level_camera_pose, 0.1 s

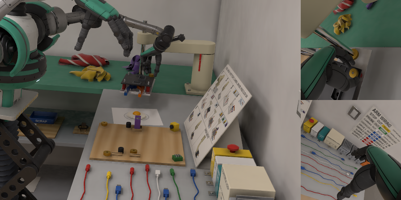R -94 257 1175, 0 100 0, 100 0 -7, 96, tips 15 -12 123, 21 106 124, 4 106 125, -13 107 122, -28 104 102. L 51 576 2199, 1 100 -1, 64 -1 -77, 32, tips 15 -22 124, 23 -69 125, 7 -70 125, -10 -40 65, -21 -39 58. Base. Camera 713, 2 31 95, 100 -8 0
R477564544500600500600500493096t500500500i500500500m500500500r500500500l500500500 L513644800501600499564499423032t500500500i500500500m500500500r500500500l500500500 B500500500

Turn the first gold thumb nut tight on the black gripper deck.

R476564544 L513644800501600500588500452026t500495500i500503500m500503500r500500501l500500501
